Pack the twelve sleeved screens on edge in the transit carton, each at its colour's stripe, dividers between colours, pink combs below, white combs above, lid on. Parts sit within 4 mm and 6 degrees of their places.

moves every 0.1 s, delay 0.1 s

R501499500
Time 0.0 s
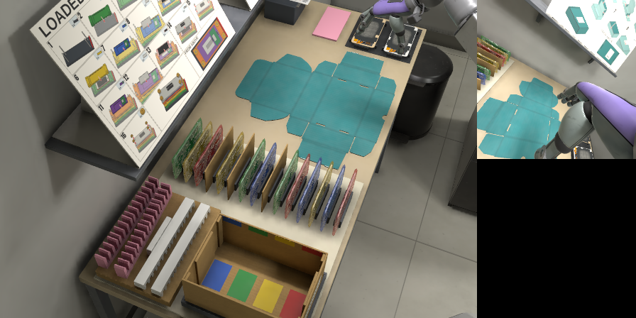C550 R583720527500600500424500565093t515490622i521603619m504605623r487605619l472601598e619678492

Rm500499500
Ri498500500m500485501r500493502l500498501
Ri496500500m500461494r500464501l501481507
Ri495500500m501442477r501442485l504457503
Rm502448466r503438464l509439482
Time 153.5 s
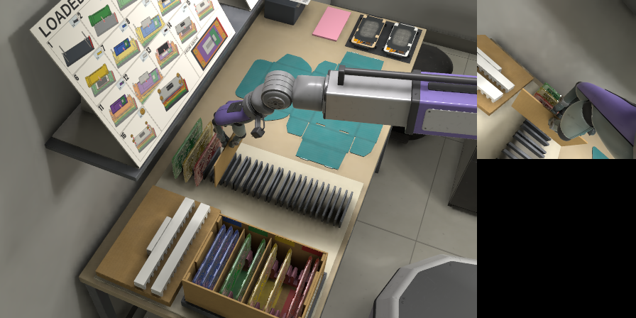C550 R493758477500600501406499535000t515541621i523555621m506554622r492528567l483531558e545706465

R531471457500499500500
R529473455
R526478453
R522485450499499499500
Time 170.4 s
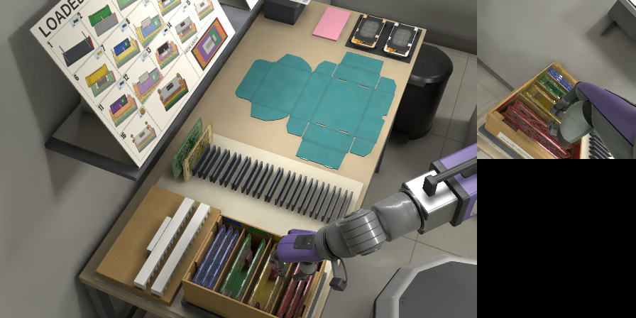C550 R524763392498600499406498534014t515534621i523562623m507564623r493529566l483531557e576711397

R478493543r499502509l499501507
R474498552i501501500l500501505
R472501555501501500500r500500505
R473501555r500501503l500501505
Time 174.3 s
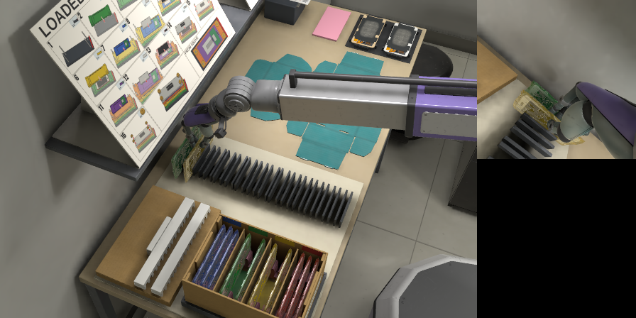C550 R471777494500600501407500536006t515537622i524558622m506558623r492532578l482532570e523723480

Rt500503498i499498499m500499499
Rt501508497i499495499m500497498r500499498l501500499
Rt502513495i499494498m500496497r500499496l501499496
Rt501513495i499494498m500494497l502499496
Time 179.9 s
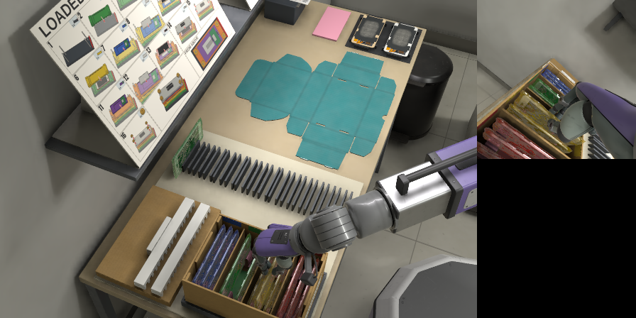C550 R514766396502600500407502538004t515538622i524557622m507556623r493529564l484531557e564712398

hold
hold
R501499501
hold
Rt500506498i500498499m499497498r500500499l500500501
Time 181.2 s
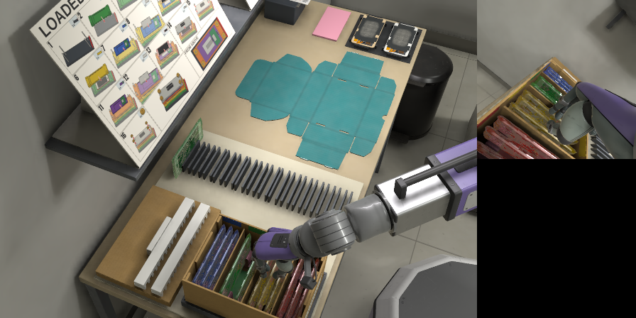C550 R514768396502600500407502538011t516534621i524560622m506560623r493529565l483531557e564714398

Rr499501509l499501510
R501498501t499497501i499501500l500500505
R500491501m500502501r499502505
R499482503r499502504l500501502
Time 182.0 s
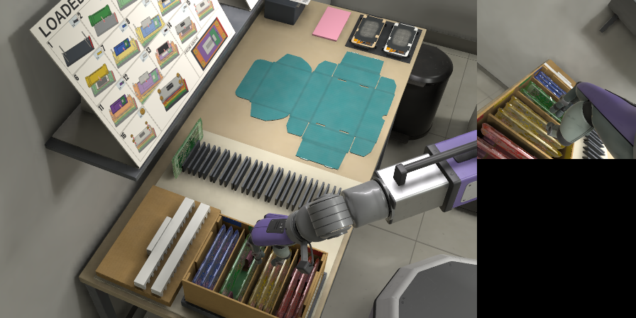C550 R512760401502600500407502538017t515531622i523563623m506564623r491531578l482532569e562708401

R475500554
R475501554500500501500
R475501554
R475500554
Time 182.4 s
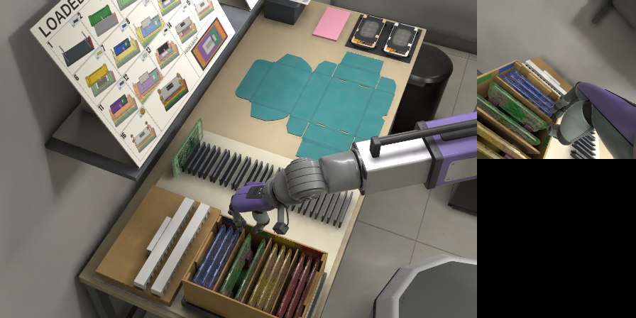C550 R501761422502600500407502538016t515532622i523563623m506563623r491531579l482532570e554707417

R475501554501499501500
R475503554
R475505554
R475506554
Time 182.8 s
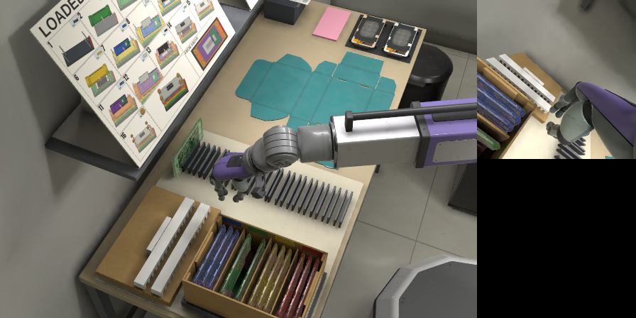C550 R491762443502600500407502537016t515532622i523563623m506563623r491531579l482532570e544708435

R476506553
R476506553
R475506553500500502500
R476507553
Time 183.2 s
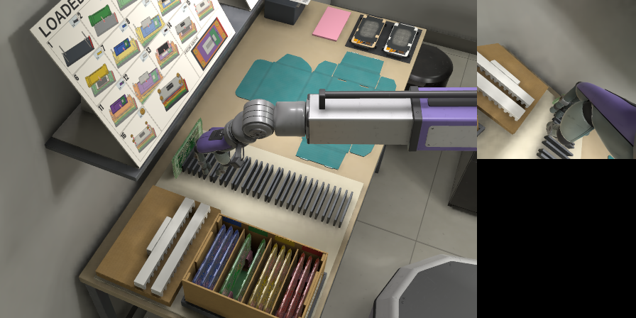C550 R481765464502600500407502537016t515532622i523563623m506563623r491531579l482532570e533711453

R476506553
R476506552
R478505548501500501500
R481505541
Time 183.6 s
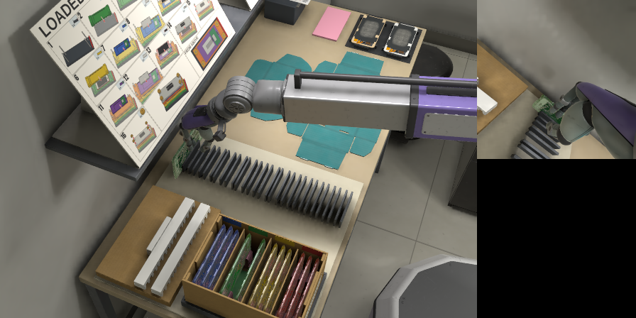C550 R470768485501600500407501536016t515532622i523563623m506563623r491531579l482532570e523714471

R486503532
R490502523
R496500513
R499499505
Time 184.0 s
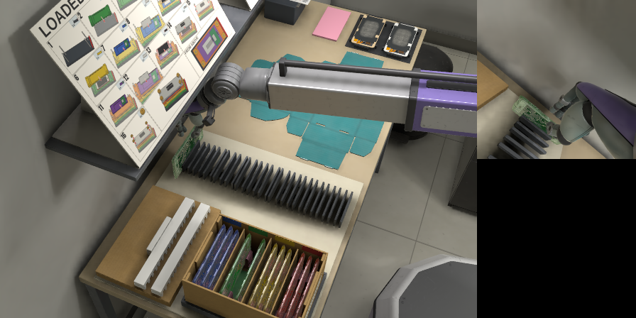C550 R464770497500600500407500536016t515532622i523563623m506563623r491531579l482532570e516716483

hold
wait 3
R502498499
hold
hold
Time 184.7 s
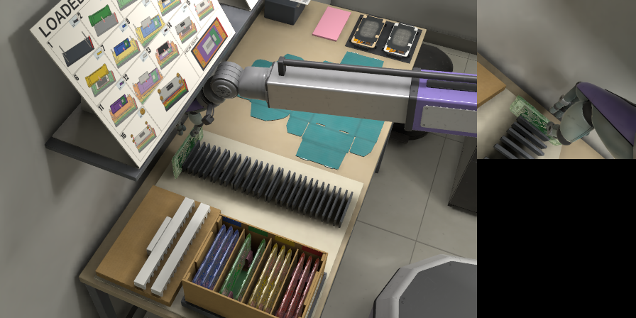C550 R464769497500600500407500536016t515532622i523563623m506563623r491531579l482532570e516716484

hold
R501505499500499500500
R500512499
R500517499
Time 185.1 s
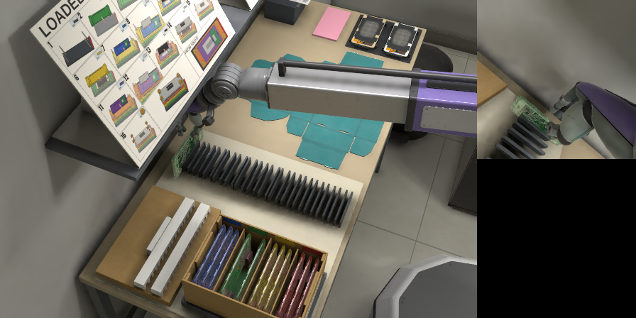C550 R464771497500600501407500536016t515532622i523563623m506563623r491531579l482532570e516717483

R500515500t500502500i501497500m500497500
R501509500t500506500i501494499m500494500
hold
R502500500t500505500i500495499m500494500
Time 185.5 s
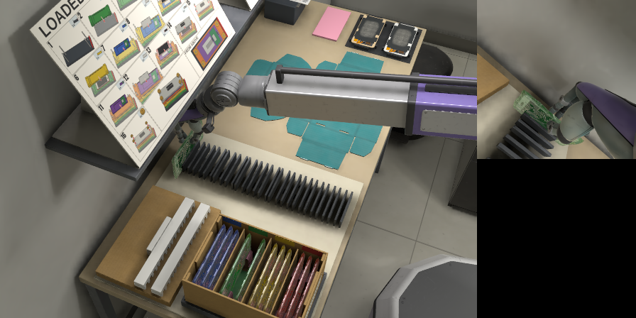C550 R464776497500600500407500536009t515535622i524560622m506559623r491531579l482532570e515722483

Rt500505499m500494499
Rt500504498m500497498
Rt501508496i499496499m499496497r500499496l500500499
Rt501512494i498494498m499494496l501499496
R501499500t501512495r500499496
Ri498493498m500493497r500499496l502500496
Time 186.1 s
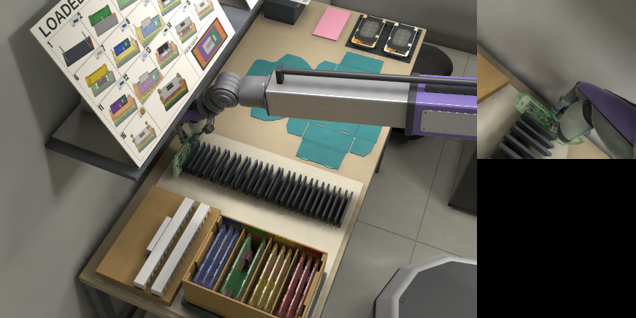C550 R464777497500600500407500536004t515538621i524557622m506557623r491531576l482531567e516722483

Rr500499496l502500496
Rr500499496l501500496
R501493500i499494498r500499496l501499496
R502484500r500499496l500499496
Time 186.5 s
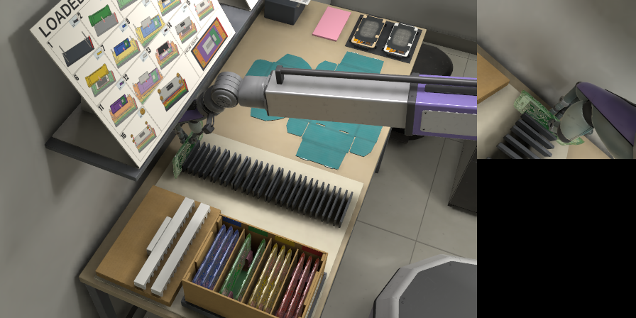C550 R464777497500600500407500536004t515538621i523557622m507556623r491529572l484531562e515722483

R504475498r500499496
R507470495r500499496l500500498
R516469488r500500496l500501498
R529473477499499500500
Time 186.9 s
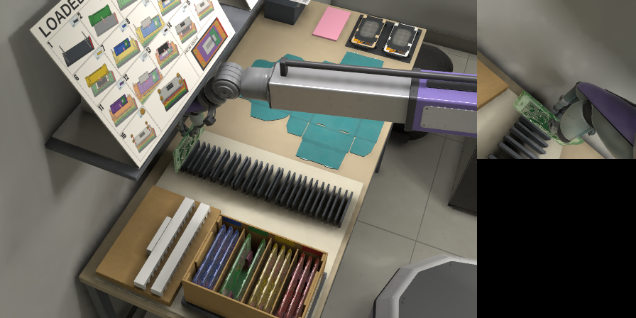C550 R466767495500600501407500536004t515538621i523557622m507556623r492528568l484530558e517716483

R536473468r500500496
R536473462500499500500
R531469459500499500500
R525467456
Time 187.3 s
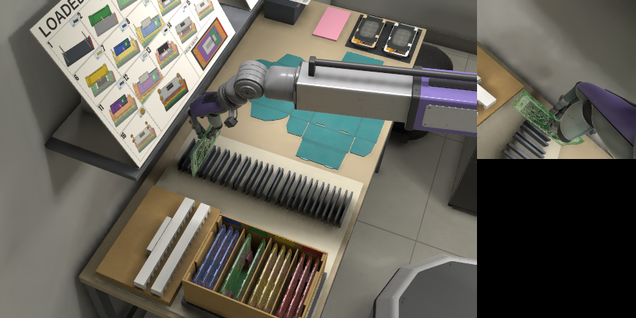C550 R478757483499600500406499535004t515538621i523557622m507556623r492528565l483531556e529706473

R521468455
R519470452500499499500
R518477449
R516486447500498500500
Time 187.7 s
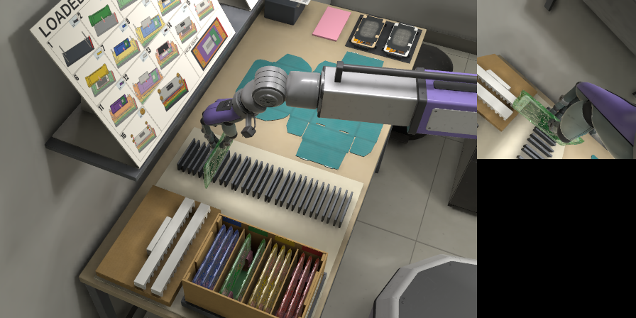C550 R487745464500600501406500534004t515538621i523557622m507556623r492528565l483531556e539696457

R514493444
R513497442499499500500
R512500441
R512501441499499499500
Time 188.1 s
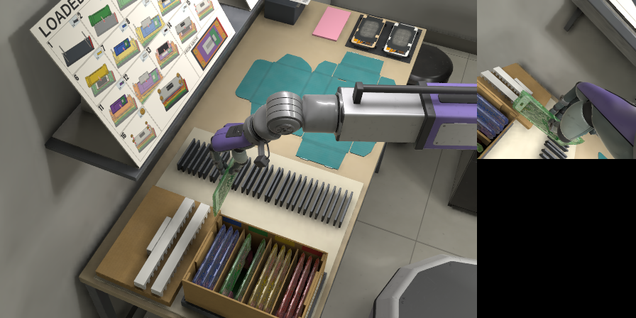C550 R492743442499600501405499532004t515538621i523557622m507556623r492528565l483531556e545693439

R513501441
R513500442500499500500
R512500445500499500500
R511501449499499500500
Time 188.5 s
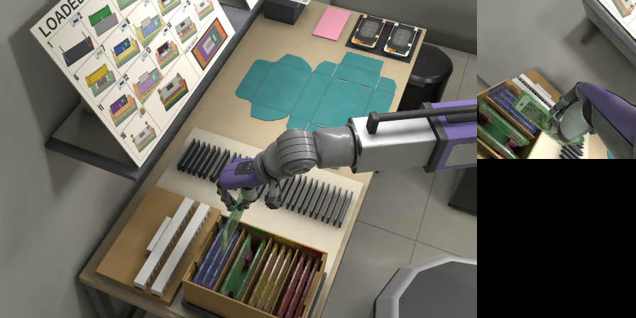C550 R497743418500600501405499532004t515538621i523557622m507556623r492528565l483531556e549694420

R508501459499499500500
R506500469
R504499481
R503499492
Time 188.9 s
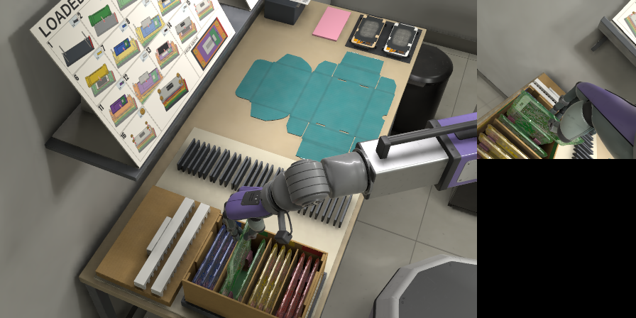C550 R500744403500600500405499531004t515538621i523557622m507556623r492528565l483531556e552694406

hold
hold
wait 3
R500499501
hold
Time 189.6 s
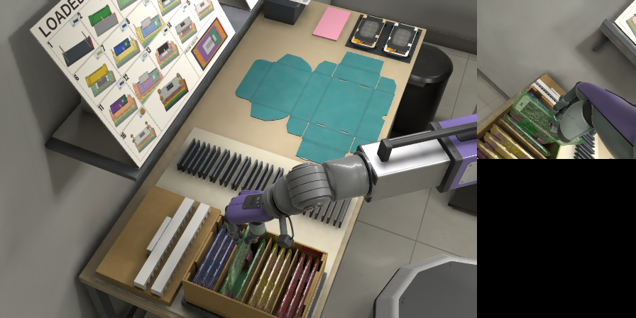C550 R500744402500600500405500531004t515538621i523557622m507556623r492528565l483531556e552694404

hold
Rt501510497m499493497r500501498
hold
hold
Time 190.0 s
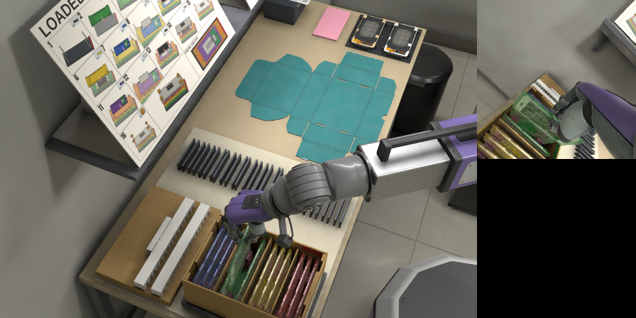C550 R500744402500600500405500531004t515538622i523557622m507556623r492529565l483531556e552694404

R500502501500502499500
R500506501501505499500t501511496i500495499
R500516501501505499500
R500525500500503500500
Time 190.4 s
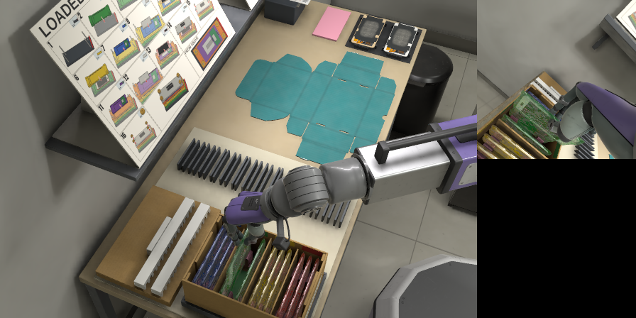C550 R500746402501600501406500534004t515538622i524557622m507556623r492529564l483531556e551695403

R501534501
R501536500
R501532501
R501524500
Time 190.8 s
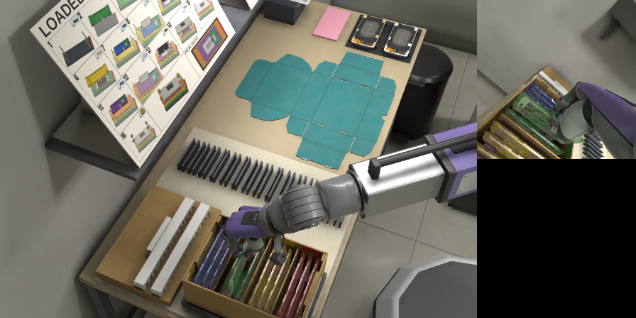C550 R500760402501600501407501536004t515538622i524556622m507556623r492529564l483531556e551705403

R501518501
R501515500
R501509501
hold
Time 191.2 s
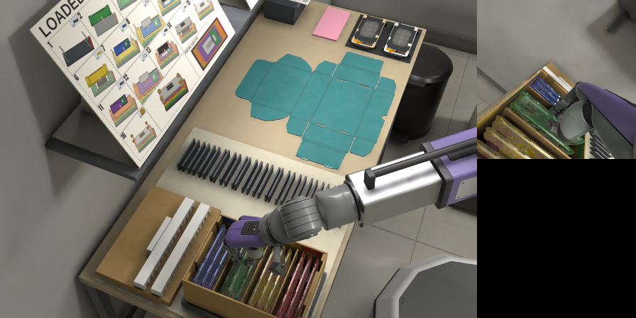C550 R500767402501600501407501536004t515537622i524556622m507556623r492529564l483531556e551713402

R501499501
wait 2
Rt501506498i499498500m499497499r500500499
R500500500t500501500i500501500m500499500r500500499l500500499
Rt500499500m500501500r499500500l500500499
Rr499500500l500500501
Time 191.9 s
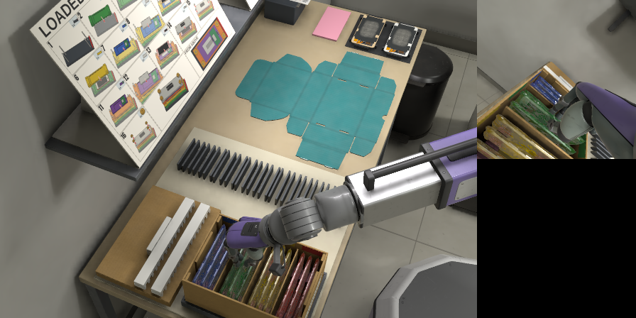C550 R500768402501600501407501536005t515537622i524557622m506557623r492529564l483531556e551714403

R501499501t500499499i500501500m500501499r500501500l500500501
Rt500499499m500501499r501500500
Rt500495500i500505501m500505500l500500501
Ri500506501r500500503l500499505
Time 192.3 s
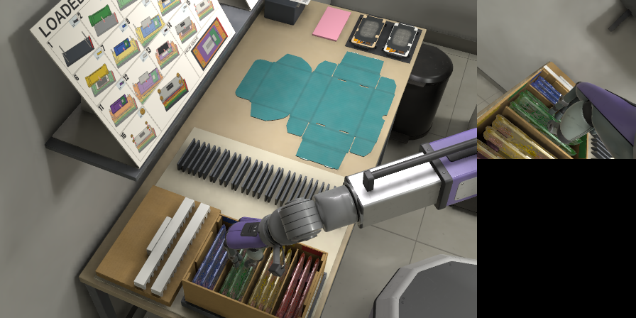C550 R500768402501600501407501536008t515535622i524558622m507558622r492529565l483531556e551714403

Rt500497501i499504501l500500509
Rm500503500r499502510l500501510
R501494500l500501506
R501486500t500497500m499503501r499501506
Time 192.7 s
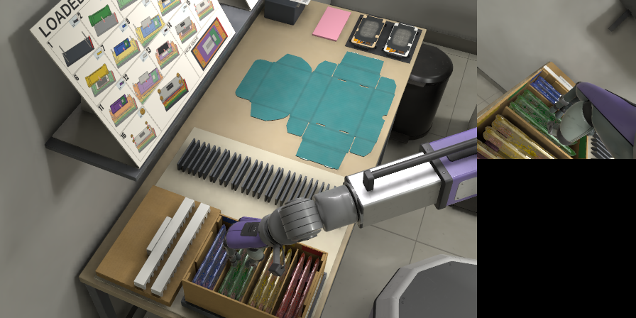C550 R500768402501600501407501536014t515534622i524563623m507561622r492529570l482531563e551714403

R496480503t500496500i500502500m499503501r500501503l500501502
R487480509500501500500t500494500i500505500m500506500r500501503l500501502
R473485516t500493500i500508500m500507500l500501505
R461493523500501500500
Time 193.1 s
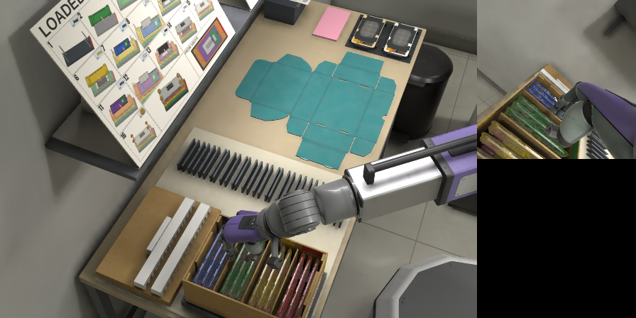C550 R497762403501600501407501536021t515529622i523565623m506566623r492531577l482532567e549709403

R453499528500501500500m500503500
R450501531l500500501
R453505528500501501500
R459513524500502502500
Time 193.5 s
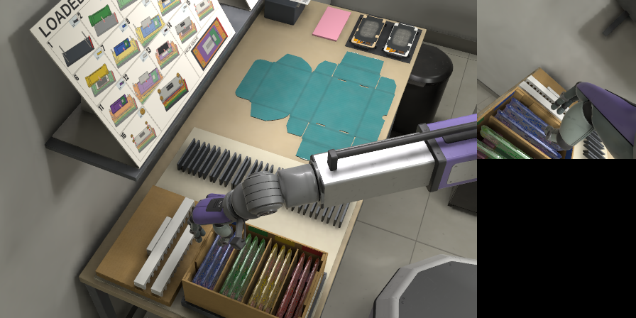C550 R480761413502600501407501537032t515524622i523571623m506571623r491532579l482532570e531708411

R470524518
R482532512
R490533507500501501500
R495527504
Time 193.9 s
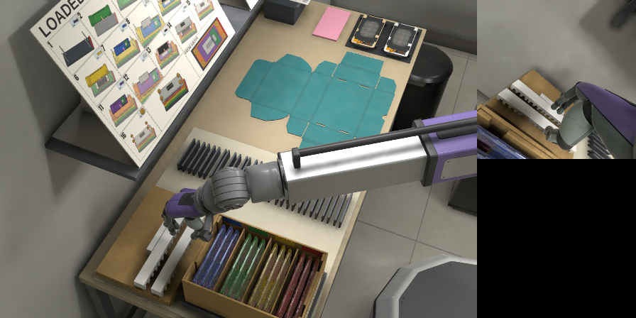C550 R467769421501600500408501539032t515524622i523571623m506571623r491532579l482532570e518716417

R498518502
hold
R501501500
hold
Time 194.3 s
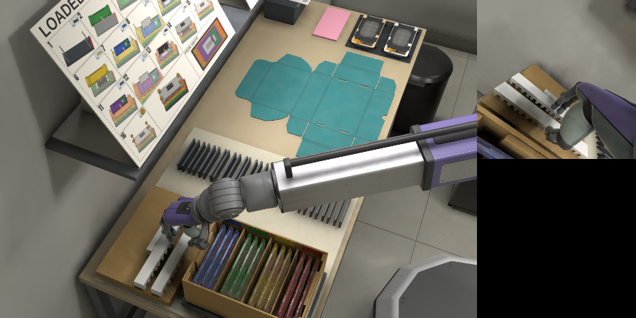C550 R465778422500600500408500540032t515524622i523571623m506571623r491532579l482532570e517723417

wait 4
R501498500
hold
hold
R501499500
hold
R501503500
R502510501
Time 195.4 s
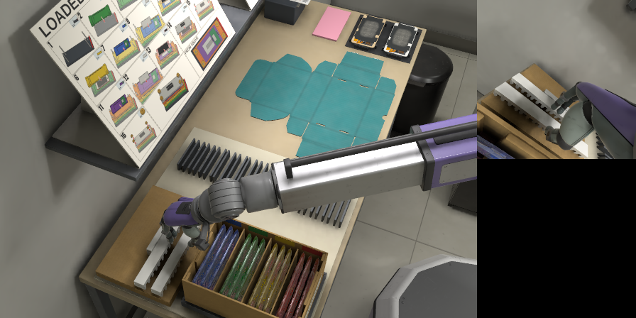C550 R465778421500600500408500540032t515524622i523571623m506571623r491532579l482532570e517723417

R502516501
R501517501
R501513500t500504500i500496500m500496500
R501507500t500506500i500495500m500495500
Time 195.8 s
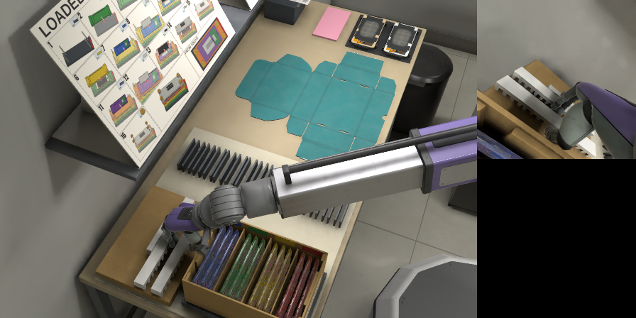C550 R465784422500600500408500540032t515524622i523571623m506571623r491532579l482532570e517728417

Ri500495500m500495500
Rt500505500i500494500m500495500
Rt501500500i500494500m501500500
Rt501505498i500497499m500498499r500499499
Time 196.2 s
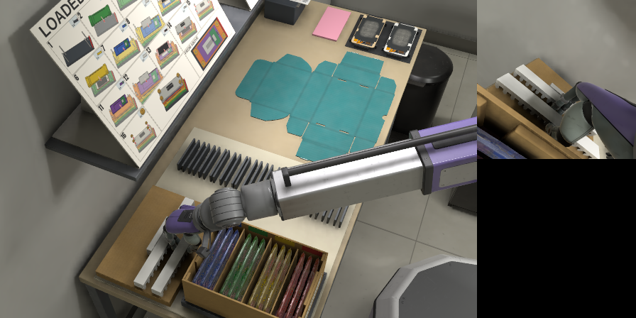C550 R465785421500600500408500540022t515529622i524566623m506566623r491532579l482532570e517730417

Rt502515495i499494499m500494498r500499496l501499497
Rt503524491i498491498m499489496l501499496
Rt503524491i498489497m499489496r500499496l502499496
Rt503523491i498487496m499488495r500499496l502499496
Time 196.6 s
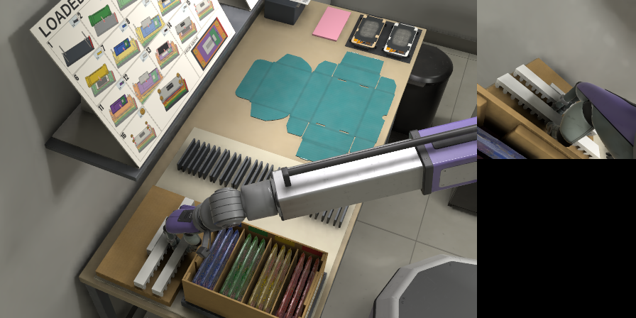C550 R465785421500600500408500540017t515532621i523565623m506564623r492531576l483531567e517730417

Rt502521492i499486496m499488495r500499496l501499496
Rr500499496l501499496
Ri499488497m500490496r500499496l501499496
R501497500r500499496l501500497
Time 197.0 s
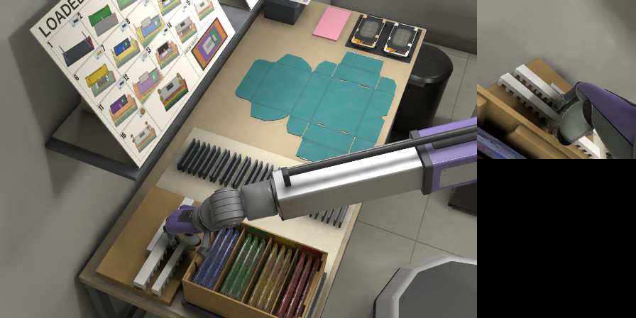C550 R465785421500600500408500540012t515535621i524562622m505562622r492530572l484530562e517730417

R501489500
R501479500t502519492r500499496l500501498
R501468501
R501459501r500499496l500501498
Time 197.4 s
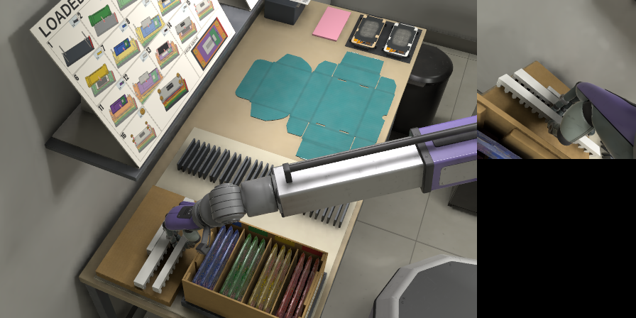C550 R465780421500600500408500540012t515535621i524562623m506562622r492529568l484530559e517726417

R501450501
R502445499
R505455496500495500500r500500497
R509469492500490500500
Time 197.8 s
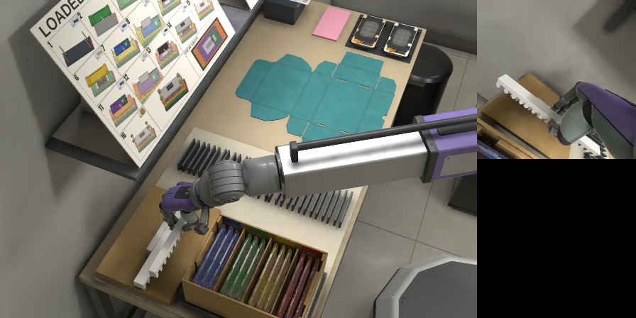C550 R465761421500600500408500540012t515535621i524562622m506562622r492528566l484531557e517711417

R514485488500484500500
R516495485500481500500
R517500484499479500500
R518501484499479500500
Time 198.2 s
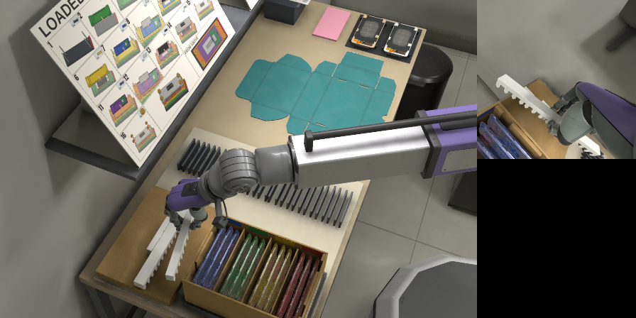C550 R471756416500600501402500518012t515535621i524562622m506562622r492528565l483531557e523704418

R518501484499479500500
R518501484500479500500
R518502484500479500500
R518502484499479500500
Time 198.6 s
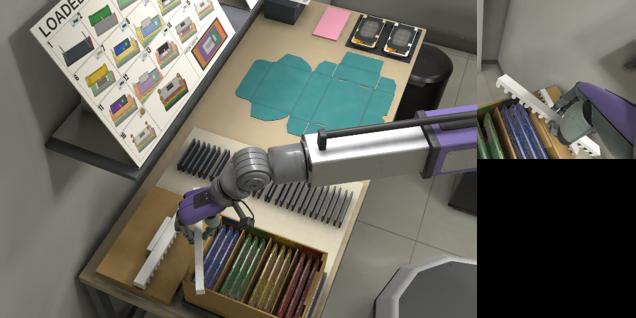C550 R477756410500600501401500489012t515535621i524561622m506562622r492528565l483531557e529705419

R518502484499479500500
R518501484499479500500
R518501484499478500500
R517502484499479499500
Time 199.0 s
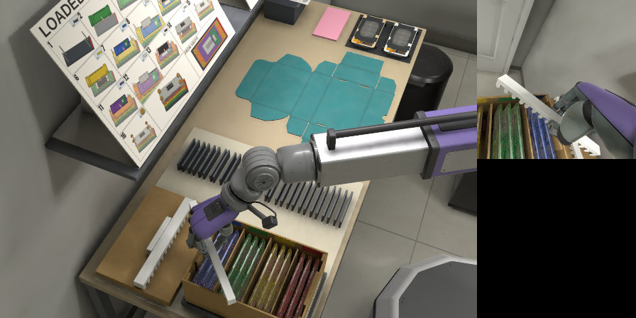C550 R484757403499600501408499461012t515535621i524561622m506562622r492528565l483531557e534705420

R517502484500479499500
R518502484500479499500
R518502484499478500500
R518502484499478500500
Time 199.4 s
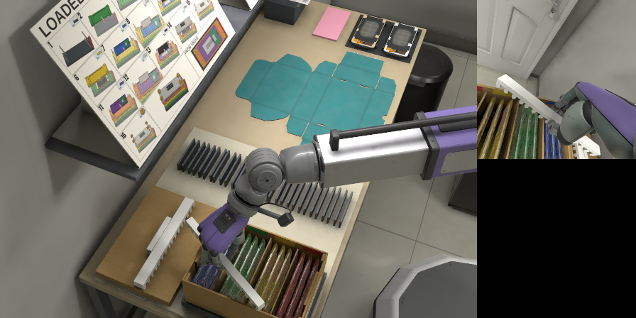C550 R491758396499600501423500436012t515535621i524561622m506562622r492528565l483531557e535706420

R518502484499479499500
R518501484500479499500
R516501485500481499500
R514501487500483500500
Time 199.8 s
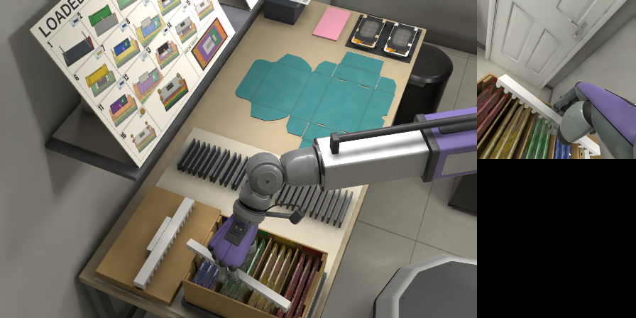C550 R498759390499600501445500416012t515535621i524561622m506562622r492528565l483531557e535707419

R511501490499487500500
R508500493499490500500
R505499497
hold
